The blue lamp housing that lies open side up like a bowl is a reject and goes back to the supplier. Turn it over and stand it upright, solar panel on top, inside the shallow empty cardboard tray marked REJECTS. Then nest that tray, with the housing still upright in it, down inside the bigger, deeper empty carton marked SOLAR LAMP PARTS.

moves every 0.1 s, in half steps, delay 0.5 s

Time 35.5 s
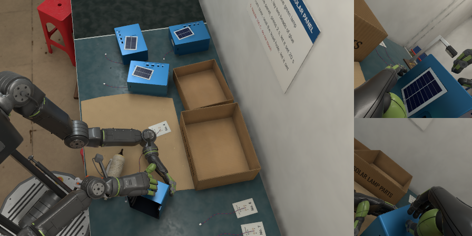C560 R483788347533594510590465525010t515536623i521561625m504561626r488562622l472564609e393739280 L487814352464504407407500536096t515535608i521371608m504371609r488370606l470377586e413788395

Rt500489503 Lt500489508i500510508m500512509r500512509l500505505
Lt501496503i500501500m500499499r500501501l500499499
Rt500491502 Lt501495502i500504501m500500498r500503501
Lt501488504i499508502m500502498
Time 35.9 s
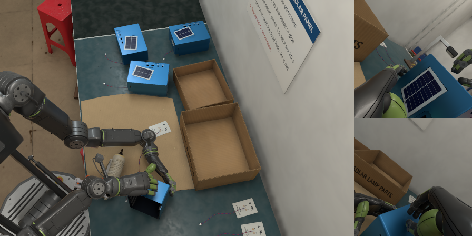C560 R483788347533594510590465525009t515537623i521561625m504561626r488562622l472564609e393739280 L487814352465504406406500535096t515534609i521373610m504373611r488372607l471380589e412788395

Lt500485506i499511505m500505501r500506502
Li499513506m500508503r500505502l500501501
Rt501491501 Lt499484507i500515507m500510504l500504503
Rt501491501
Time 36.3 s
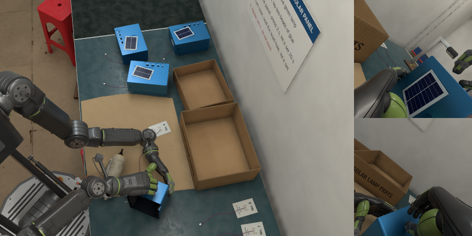C560 R483787348533594510590465526013t515534624i521561625m504561626r488562622l472564609e393738280 L488814352465504406406500535096t515528615i521378615m504379617r488380614l472387596e413788395

Rt501491501 Lm500508503
hold
R497510497
hold
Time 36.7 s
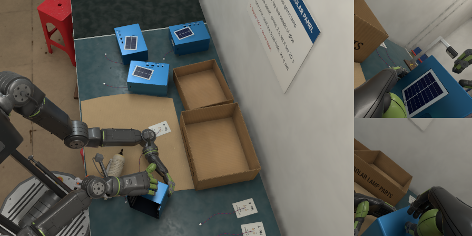C560 R483787348533594510590465525013t515533625i521561625m504561626r488562622l472564609e393738280 L488814352465504406406500535096t516525615i521380615m504380616r488380614l472386595e413788395

hold
hold
Rt501491502
hold
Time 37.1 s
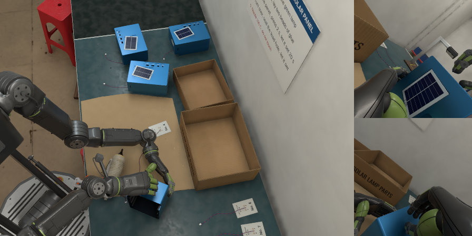C560 R483787348533594510590465526014t515532624i521561625m504561626r488562622l472564609e393738280 L488814352465504406406500535096t515525616i521380615m504381617r488381614l472390598e413788395

Lt499485506m500508503
hold
hold
hold
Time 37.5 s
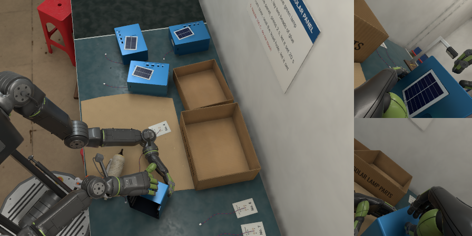C560 R483787348533594510590465525014t515532624i521561625m504561626r488562622l472564609e393738280 L488814352465504406406500535096t515525616i521380615m504381617r488381614l472390598e413788395

Rt501491503 Lt499482506i499515506m500509502r500505502
Lt499481506i499516506
hold
Lm500510503
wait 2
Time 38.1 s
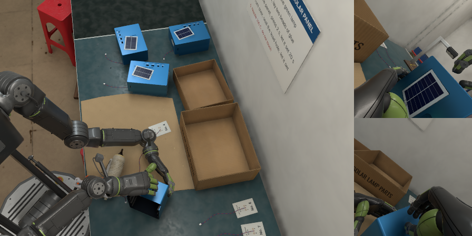C560 R483787348533594510590465525014t515532624i521561625m504561626r488562622l472564609e393738280 L488814352465504406406500535096t515525616i521380615m504381618r488381614l472390598e412788395

R487492495t501485501i500506500m500506500r500506500l500506500
R475466493500502500500t501470499i500518500m500516500r500513500l500514501
R468430489510508500500t501457495i500526500m500529499r500527500l499524500
R466400488524514503500t500466496i500534500m500534500r500529501l499527497 L494496499t498483507i499517507r500506502
R472380488542524505500t499481497i500525499m500527500r500524500l499524493 L496484499502500498500
R480370489556534506500t500495500i500514499m500517500r500516499l501516493e489470465 L498470502507500497500
